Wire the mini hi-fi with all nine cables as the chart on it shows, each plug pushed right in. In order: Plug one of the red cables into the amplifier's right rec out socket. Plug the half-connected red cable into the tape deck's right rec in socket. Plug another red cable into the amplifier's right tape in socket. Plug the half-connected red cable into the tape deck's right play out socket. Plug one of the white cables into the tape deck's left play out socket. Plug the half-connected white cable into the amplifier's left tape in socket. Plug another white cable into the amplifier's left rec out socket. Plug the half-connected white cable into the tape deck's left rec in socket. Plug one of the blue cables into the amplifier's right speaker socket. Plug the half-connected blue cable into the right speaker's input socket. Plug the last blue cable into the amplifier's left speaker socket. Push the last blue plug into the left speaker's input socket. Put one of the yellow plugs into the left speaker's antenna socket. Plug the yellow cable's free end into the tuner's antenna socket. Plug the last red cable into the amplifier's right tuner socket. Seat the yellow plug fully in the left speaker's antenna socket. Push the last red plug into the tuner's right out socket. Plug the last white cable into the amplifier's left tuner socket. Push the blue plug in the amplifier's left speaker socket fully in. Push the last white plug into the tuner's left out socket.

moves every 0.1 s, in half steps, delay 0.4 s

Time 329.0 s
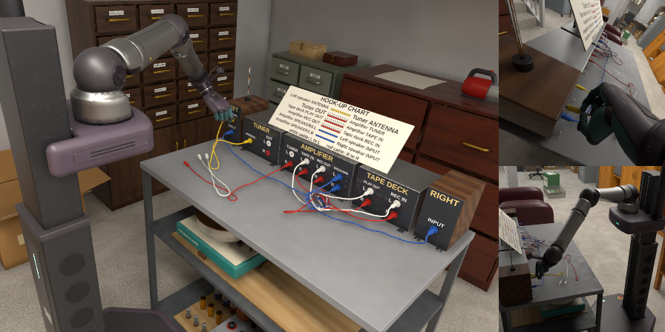C528 R491648634520596519569500427000t515540606i519554609m507545563r490542556l478542551e451552569

R514488514
hold
R514490514503498500500
hold
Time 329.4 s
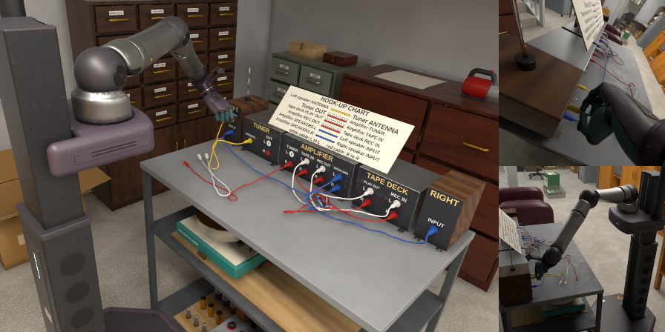C528 R491649635520596519569500427000t515540606i519554608m507545563r490542556l478542551e451553570

hold
hold
R506494506t507523482i507474478l500500501
R501498499t505511491i503487489m500499504r500499502l501499503
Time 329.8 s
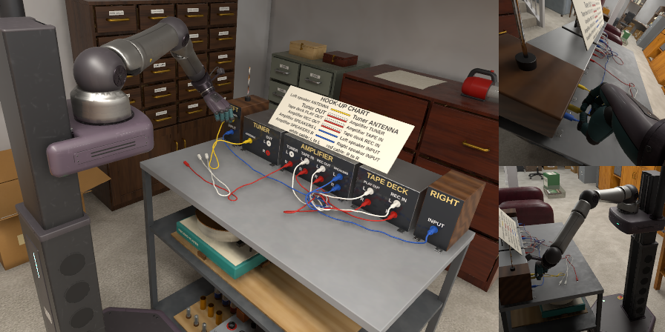C528 R491649635520596519569500427000t515541606i519554609m507545563r490542556l478542551e451554570

R500498497t503495500i500505498m500500506r500498505l501498507
Rt503488501i499512499m500499509r500498509l501497506
R500496497t502487502i498513500l501499505
R497496494m500500505r500500504l501499502
R494492492t500498500i500502500r500500502l500500502
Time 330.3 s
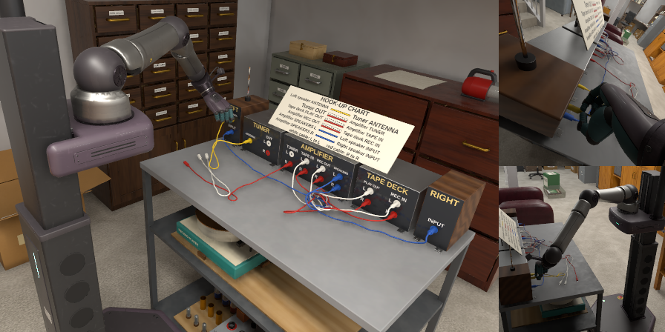C528 R491649635520596519569500427000t515540606i519554608m507544564r490542557l478541552e451553570

R494484492500498500500l500500501
R488468480500492497500
R479456464501484493500
R469454440504468487500e478380474
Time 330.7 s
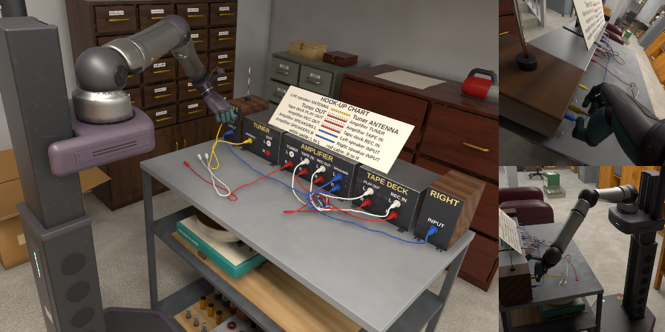C528 R492649635520596520569500428013t518527607i517567607m507543573r490540565l479539559e451552569

R460466417507454481500i500499501
R456484402509440479500
R454502389511432477500
R454514384511426483500
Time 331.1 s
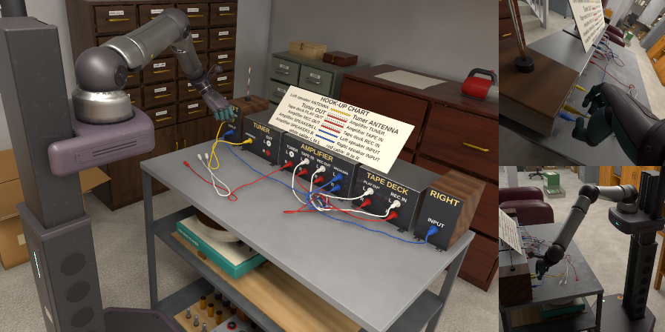C528 R490645633521596521572499430012t518528606i518566607m507544574r490540566l478539560e451545568

R452522379508424489500
R451524378501424496500
R451526378496424502500e502474483
R451526384487424507500
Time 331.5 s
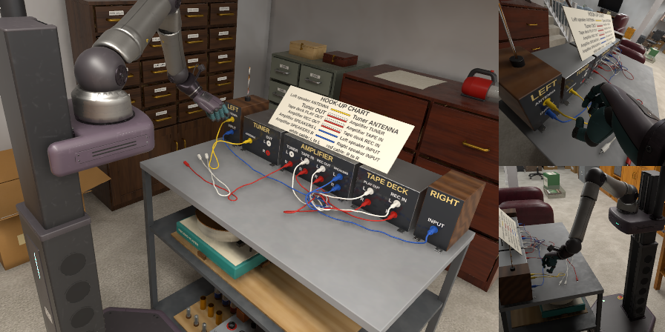C528 R485641623524592530586494449012t518528606i518566608m507544574r490540566l478539560e444526563

R451526386482426510500
R451524395476428510500
R454524403475432509500
R460526417477442506500
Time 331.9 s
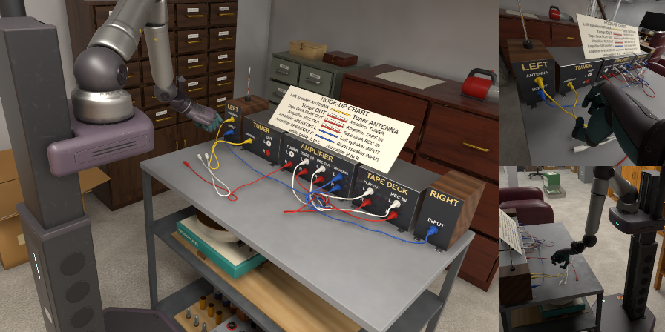C528 R476645603514589543599488493012t518528606i518565608m507544574r490540566l478539560e437518560

R467526433482452505500
R478524454487466502500
R487522471492478500500
R493516485
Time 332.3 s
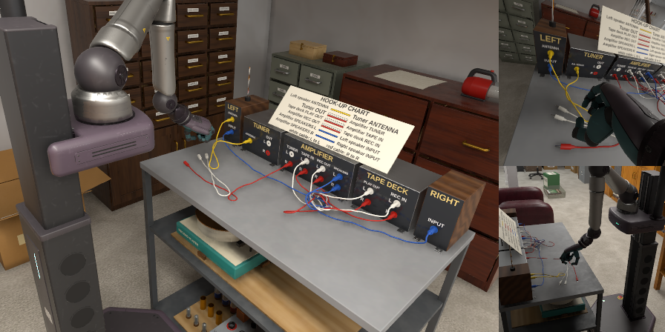C528 R469649586494594533594494533012t518528606i518565608m507544574r490540566l478539560e445516557

R497508492
hold
hold
R494500506
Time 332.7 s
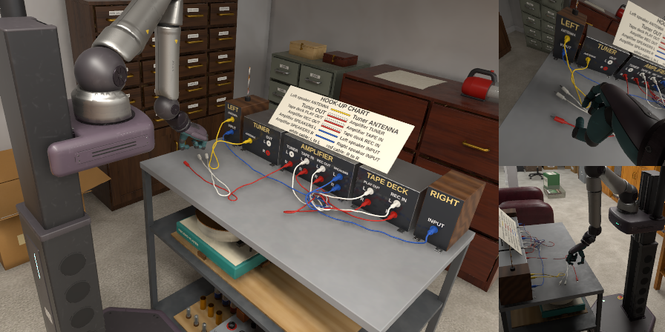C528 R464653577486596523585499553012t518528606i518565608m507544574r490540566l478539560e451517556

R488502516
R478508529
R472520537
R474542536
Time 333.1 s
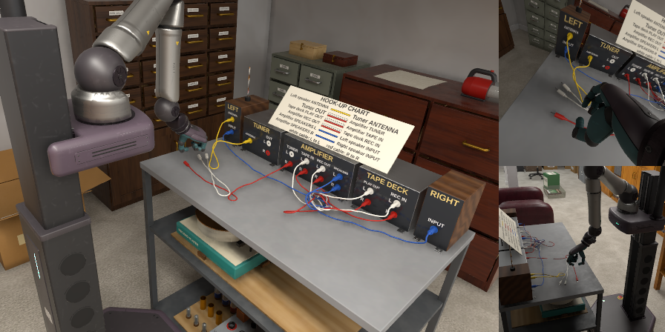C528 R464654576486597522584500554012t518528606i518565608m507544574r490540566l478539560e451519556

R479562527
R489574514
R494576506
R497568500
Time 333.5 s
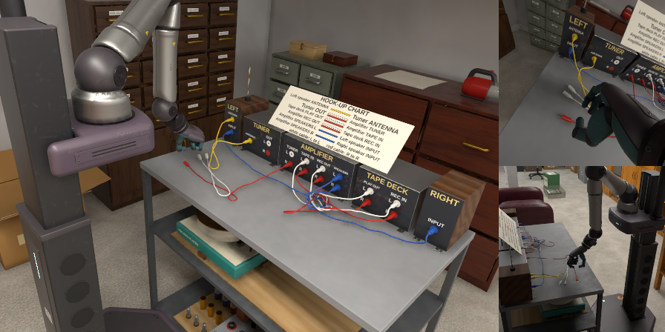C528 R461656580486597522584500554012t518528606i518565608m507544574r490540566l478539560e448520558

R499554499
R500538497
R500524497
hold
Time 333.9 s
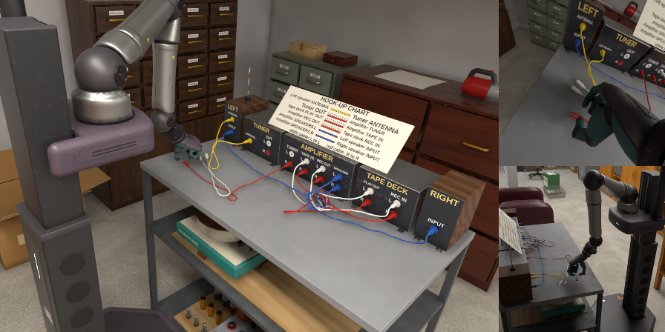C528 R459666584486597522584500554012t518528606i518565608m507544574r490540566l478539560e448530564

hold
Ri499500500
hold
Rt499500501i499501500
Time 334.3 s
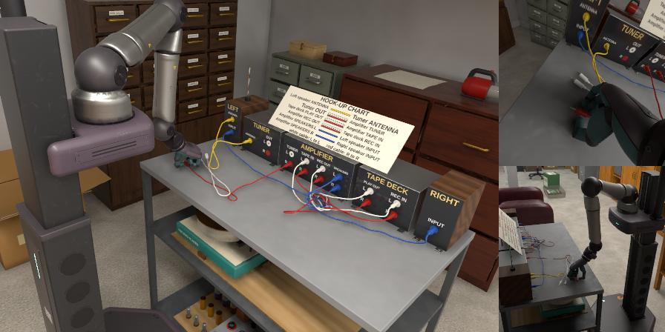C528 R458674584486597522584500554012t518528606i518565608m507544574r490540566l478539560e449538567

hold
R500504497t499505501i500496500
R500506497
R500508497i501495500
Ri501495500
Rt500502501
Ri500496501
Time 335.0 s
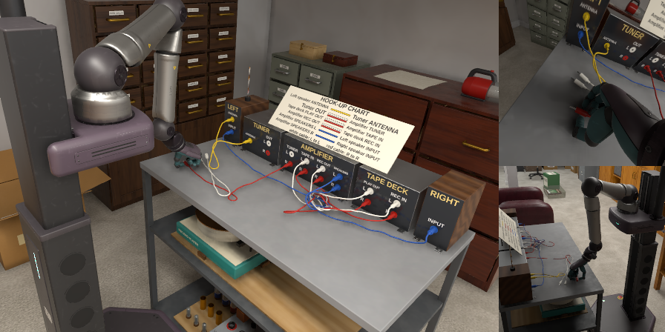C528 R458674584486597522584500554009t518530606i518564608m507544574r490540566l478539560e449539567

Rt500502501i500496501
R500508497t500504499i500496498m500500499r500500499l500500499
Rt501510495i502491494m500500497r500500497l501500497
Rt501515492i503487491
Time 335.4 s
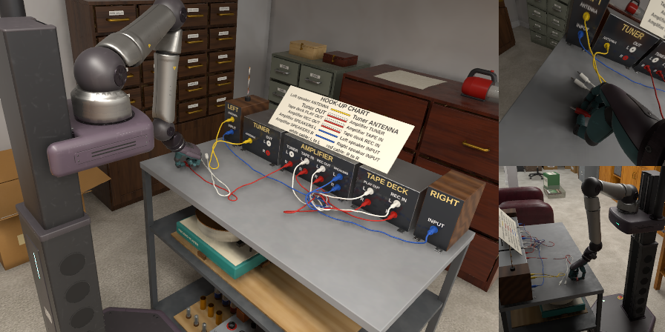C528 R458674584486597522584500554003t518533605i519558607m507544574r490540566l478539560e449539567

Ri502488493m500500497r500500497l501501497
R500500497t501514493i502486493m500500497r500500497l501501497
R500494497t501514494m500500497r500500497
R500486497i501486493m500500497r500500497l500500498
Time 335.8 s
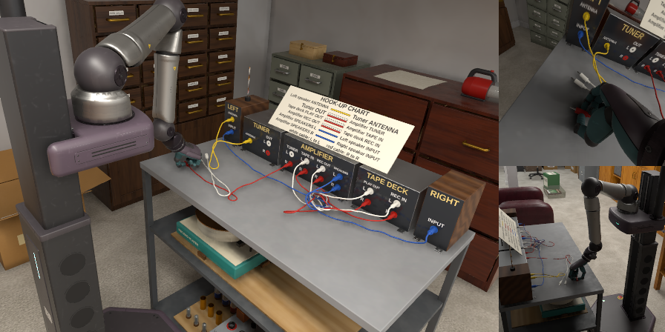C528 R458674584486597522584500554000t518535604i519556606m507544572r490540564l479539558e449539567

R501476496e491476495
R507456493500506500500t501511495i501490494m500500497r500501497l500500498
R515438490500516500500t501506497i501494496m500500497l500501498
R535424484500532500500i501494497m500500497r500501498
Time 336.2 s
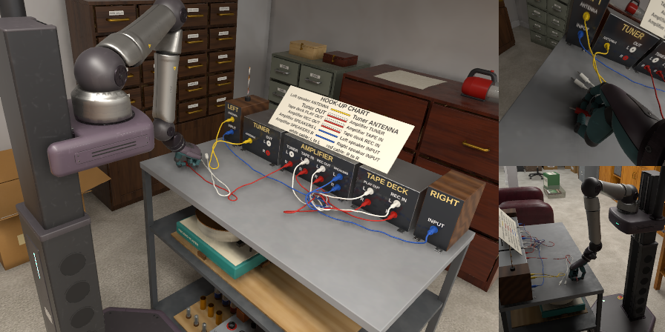C528 R458674584486597522584500554000t518536605i520556607m507544569r490540561l479540555e449539567

R553422476500548500500m500501497r500501498l500501499
R569430472500562500500l500501499
R577442469500570500500
R583456474500572500500i502493496r500502499
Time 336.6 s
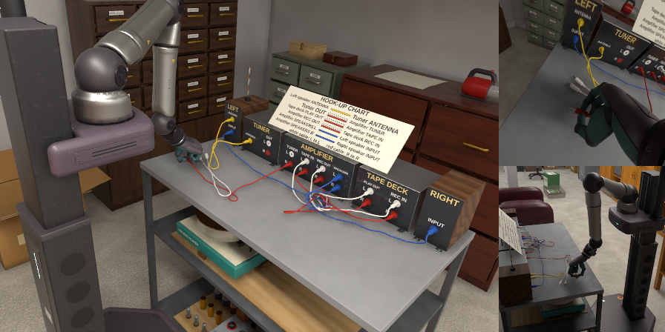C528 R460667584487597522586500550000t518535605i519556607m507544565r490541558l478540552e447533565

R590468481500574500500t501508496i502491495
R597480491500574500500t501510495i502490493
R602490501500574500500t502512494i502488492
R605500512500572500500t502513493i502487492
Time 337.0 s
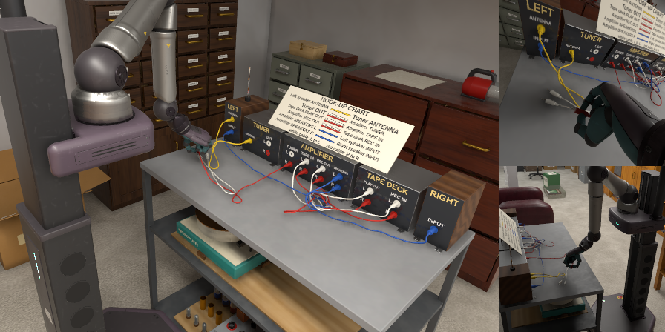C528 R471657580495597525598500520000t518535605i519556608m507545563r490542556l478542551e445521560

R609510522501572501500t502515492i503486491
R614520529501570501500
R617528534501568501500t501510495i502490494
R614538537499560501500t501511494i502489493
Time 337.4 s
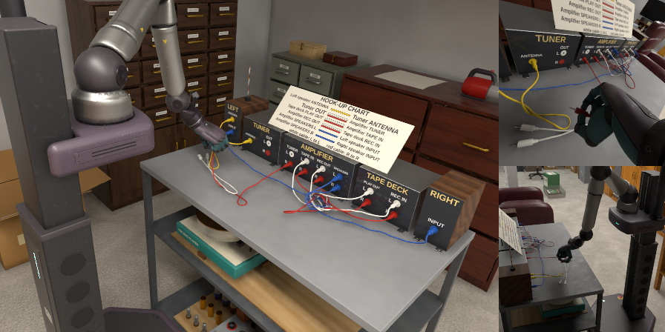C528 R487654578506597525598500479000t518535605i519556607m507545563r490543555l478542551e441518560

R606544540499552501500t502513493i502487492
R589544541500538500500t502515492i501486491
R572540538500526500500
R549532530
